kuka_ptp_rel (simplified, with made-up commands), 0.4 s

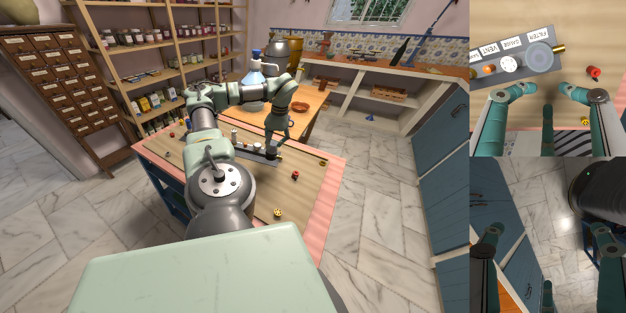R joints 109 69 -86 112 -127 137 83, 396 -381 268, 0 0 -100, 0 100 0, 142, tips 0 -82 147, 71 41 147, -71 41 147. L joints 91 99 -86 105 -128 116 -50, 295 586 148, 0 1 -100, 96 -29 0, 40, tips 0 28 147, 24 -15 146, -24 -14 146. Torso joints 356. Base. Head 80 43. Camera 38 83 576, 13 72 -68, 98 -18 0

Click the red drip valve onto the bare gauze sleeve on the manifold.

R: PTP_REL {A1 0.04, A2 0.05, A3 0.02, A4 0.09, A5 0.01, A6 0.04, A7 0.02}
L: PTP_REL {A1 -3.19, A2 -11.61, A3 0.01, A4 0.86, A5 1.31, A6 -4.14, A7 -10.23}
